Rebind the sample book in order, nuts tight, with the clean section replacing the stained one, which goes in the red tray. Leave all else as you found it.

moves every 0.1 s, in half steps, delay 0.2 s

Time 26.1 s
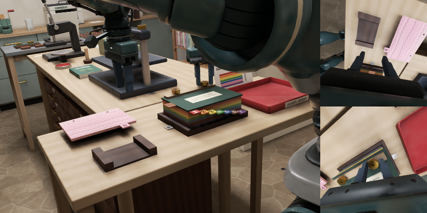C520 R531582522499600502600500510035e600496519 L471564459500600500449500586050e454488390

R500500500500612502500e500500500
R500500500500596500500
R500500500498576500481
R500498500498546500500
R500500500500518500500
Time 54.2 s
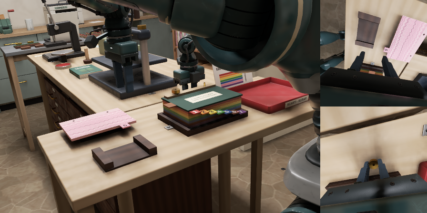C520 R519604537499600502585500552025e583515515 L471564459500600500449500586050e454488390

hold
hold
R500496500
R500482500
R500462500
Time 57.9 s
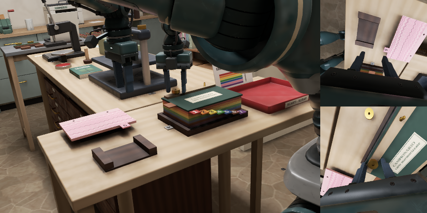C520 R506583506500600501596501471042e574496509 L471564459500600500449500586050e454488389

hold
hold
hold
hold
hold
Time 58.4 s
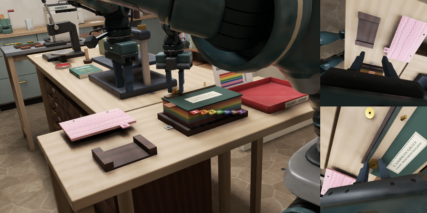C520 R505583506498600501596502471027e574496510 L471564459500600500449500586050e454488389

R502500500500496498500
R502500500500474498500
R502500500502446498500
R502500500502418498500
R502500500502398498500
R502500500502390498500
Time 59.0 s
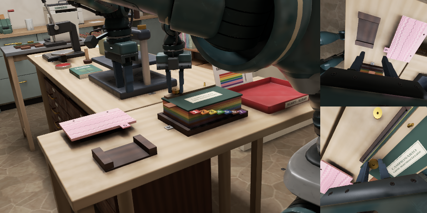C520 R505583506499600502600501496027e575497510 L471564459500600500449500586050e454488389

R502500500501388496500
R502500500501388496500e498506500
R502500500501386496500
R502500500502388498500
R500500500502388498500
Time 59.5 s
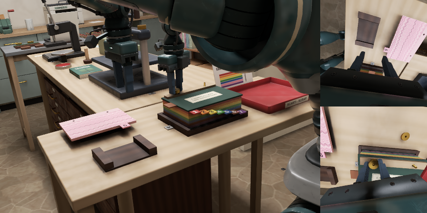C520 R505583506498600501559500581027e576500511 L471564459500600500449500586050e454488390

R500500500502388498500
R500498498502388498500
R500500498502388498500
R500500498502388498500
R500500498502388500500e500500500
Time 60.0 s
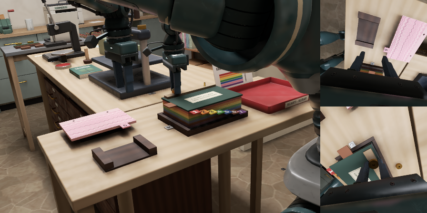C520 R505583507499600501464499593027e577503512 L471564460500600500449500586050e454488390

R500498498502388500500
R500498498502388500500
R500498498502388498500
R500498498502388498500
R502498498500388498500
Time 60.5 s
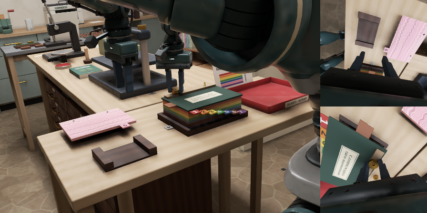C520 R505582507499600501402499519027e577505513 L471564460500600500449500586050e454488389

R502498498500390498500
R502498498502390498500
R502498498501388496500
R502500498501390496500e498500498
R502500498501404496500
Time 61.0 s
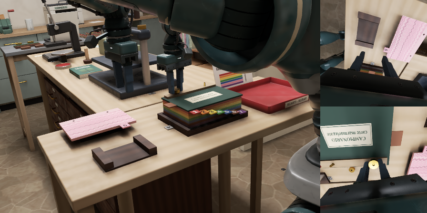C520 R505582507498600501430500428027e579507513 L471564460500600500449500586050e454488389

R502500498502426498500
R502500498502458498500
hold
hold
hold
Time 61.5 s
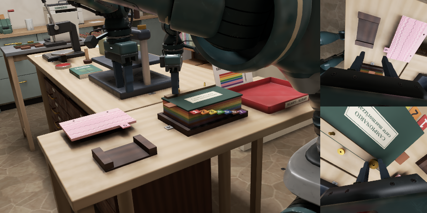C520 R505582507499600501488500401027e578508513 L471564460500600500449500586050e454488390

R500500500500500500500
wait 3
R500500500502504500510
R500500500502512500508
R500498500500534500500
R500498500500558500500
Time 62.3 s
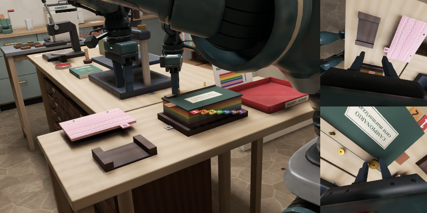C520 R505582506499600501486501401036e578508513 L471564459500600500449500586050e454488390

R500500500500584500500
R500500500500604502500
R500500500498612502500
R500500500498616502500e498490498
R500502500498616502500
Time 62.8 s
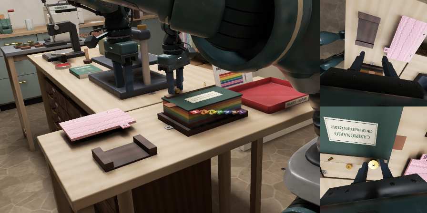C520 R505582506499600502427500432035e578507513 L471564459500600500449500586050e454488390

R500500500500616502500
R500500500500614502500
R500500500498614502500
R500500500498614502500
R500500502498614502500e494486497
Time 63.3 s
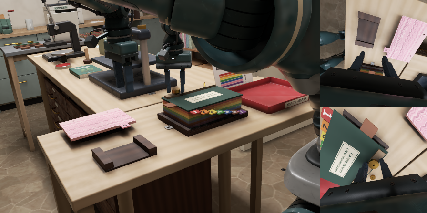C520 R505582506499600502404499527035e578506513 L471564459500600500449500586050e454488389

R500500500500614502500
R500498500500614502500
R500500498498614500500
R500500500498616502500
R500500500500616502500
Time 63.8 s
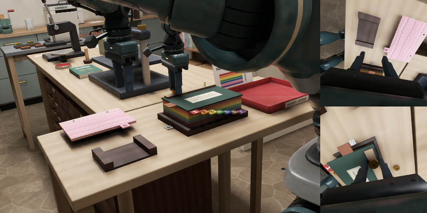C520 R505582506499600502473498596035e577503512 L471564459500600500449500586050e454488390

R500500500500614502500
R500500500498614502500
R500500500498614502500
R500500500500616500500e493484493
R500500500500616500500
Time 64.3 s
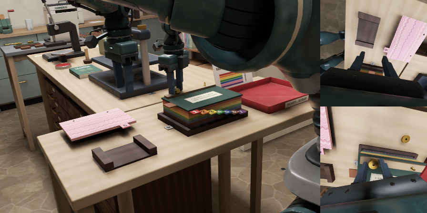C520 R505582506499600501569500573035e576501512 L471564459500600500449500586050e454488390

R500500500500614502500
R500500500498614502500
R500500500498614502500
R500500500500612502500e491482491
R500500500500598500500
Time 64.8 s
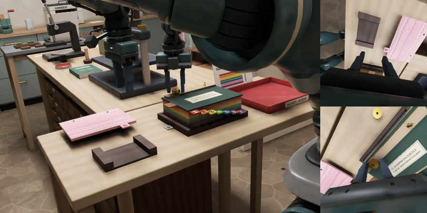C520 R505582506499600501598501479035e575498510 L471564459500600500449500586050e454488390

R500500500500576500481
R502500500500546500500
hold
R500500500500480500500
R500498500500446500500
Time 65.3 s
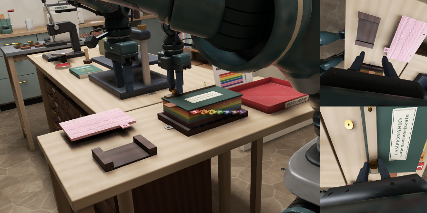C520 R505582506499600502563502422027e573495509 L471564459500600500449500586050e454488390

R500498500500414500500
R500498500500394498500
R500498500500386498500
R500498500502384498500
R500498500502384498500
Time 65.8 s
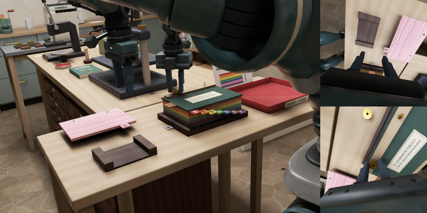C520 R505582507499600501597501476027e575497510 L471564459500600500449500586050e454488390

R500498500502384498500
R500498500502384498500e502504502
R500498500502384498500
R500498500501384496500
R500498500501384496500
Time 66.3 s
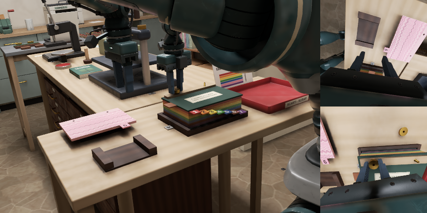C520 R505582507498600501570500572027e576501511 L471564459500600500449500586050e454488389

R500498500502384498500
R500498500502384498500
R500498500502384498500
R500498500502384500500
R500498500502384500500e502504502
